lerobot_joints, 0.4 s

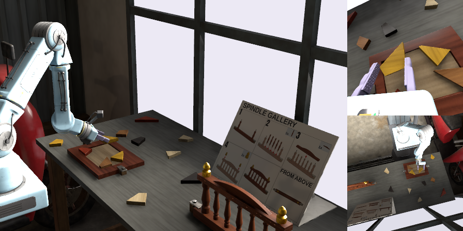R joints -26 42 -5 144 47 -70 -154, 504 85 73, 82 -14 -55, -18 -98 -1, 57. Torso joints 537. Base. Camera -261 -1470 842, 54 76 -36, 81 -58 -1
{"j1.pos": -25.8, "j2.pos": 42.0, "j3.pos": -5.1, "j4.pos": 143.6, "j5.pos": 47.4, "j6.pos": -69.8, "j7.pos": -153.5, "grip.pos": 79, "t1.pos": 537.3, "forward.pos": 0.0, "left.pos": 0.0, "turn_left.pos": 0.0}

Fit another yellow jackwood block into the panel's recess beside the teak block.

{"j1.pos": -39.6, "j2.pos": 43.2, "j3.pos": -8.8, "j4.pos": 137.5, "j5.pos": 86.4, "j6.pos": -57.5, "j7.pos": -161.2, "grip.pos": 70, "t1.pos": 537.3, "forward.pos": 0.0, "left.pos": 0.0, "turn_left.pos": 0.0}
